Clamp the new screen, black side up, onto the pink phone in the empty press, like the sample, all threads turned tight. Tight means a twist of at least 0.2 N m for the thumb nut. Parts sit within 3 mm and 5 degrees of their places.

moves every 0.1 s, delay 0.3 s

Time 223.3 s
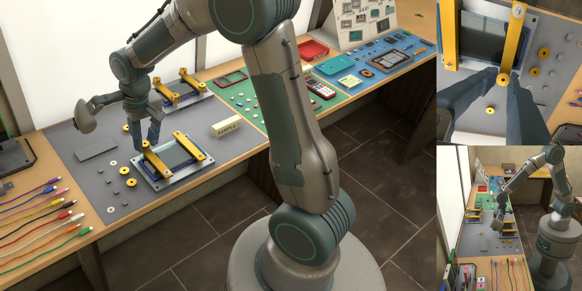C543 R463677432500600500412500452023e520553384

R503500504501559500500
R504500503500559499500
R505500502500559499500
R506500501500559499500
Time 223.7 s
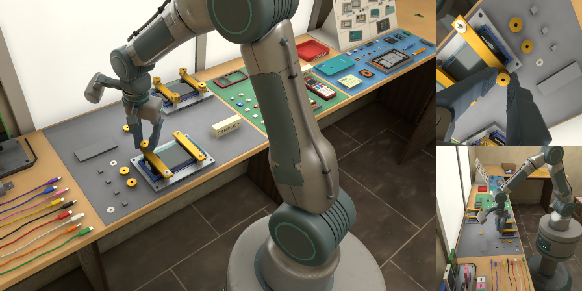C543 R463677434500600500407500538023e520553386

R506500500500558499500
R505500499500552499500
R504500498500542499510
R502500498500524499509
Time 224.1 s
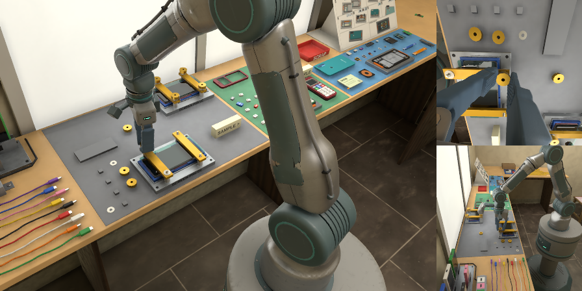C543 R465677436500600500460500592023e521553386

R501500499500509499500
hold
R501499498500497500500
R499499500503482500500
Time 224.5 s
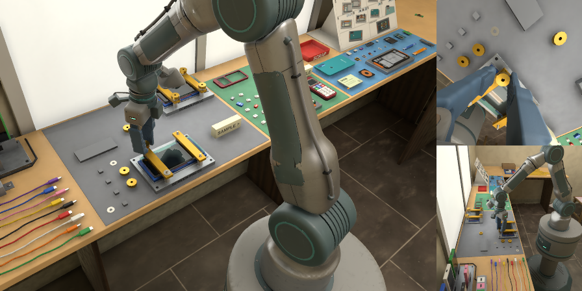C543 R467677436500600500529500596027e522553386

R497499502506465499500
R495498501505452500500
R494498500502445500500
R494498498500442500500
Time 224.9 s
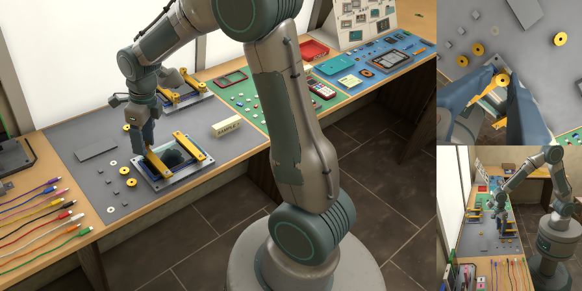C543 R467677436501600502522498598032e522553385

R493499496500441501500
R495499494500441501500
R496499493500441501500
R498498492500442500500
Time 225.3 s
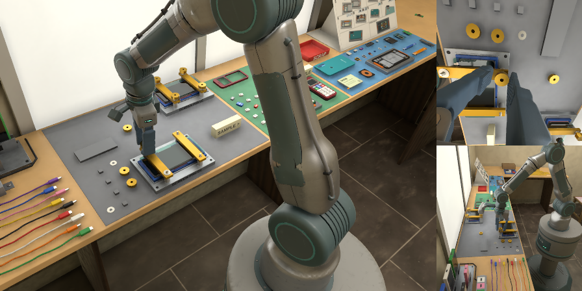C543 R464677436498600505446495584032e522552384

R499498492500442500500
R501499492499441500500
R503499492499441500500
R504499493499441501500
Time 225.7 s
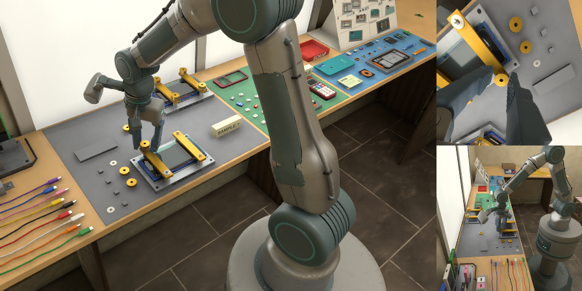C543 R462677434495600501401495511032e522552384

R505499493499441501500
R507499495500441500500
R507499496500441500500
R508499497500442500500
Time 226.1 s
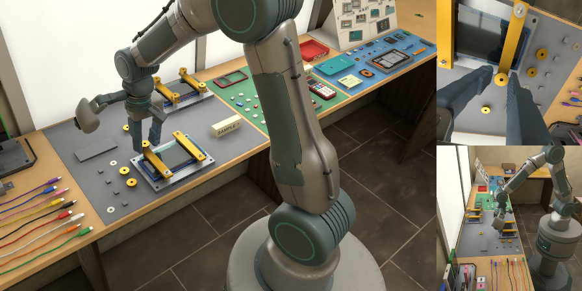C543 R463677431496600496429494430032e522552385

R508499500500442500500
R508499501500441499500
R507499503500441499500
R506499504500441500500
